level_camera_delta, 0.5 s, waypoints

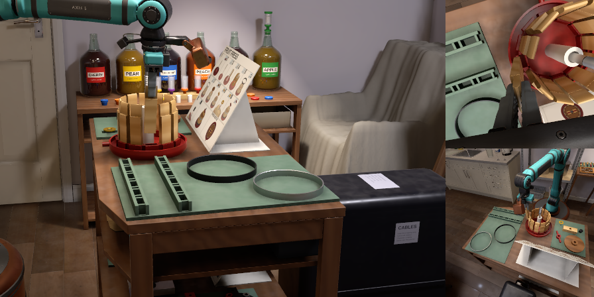R -195 388 1764, -7 99 10, -17 -11 98, 7. Camera 594, 0 30 95, 100 -1 0

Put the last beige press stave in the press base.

R500530515501494500493
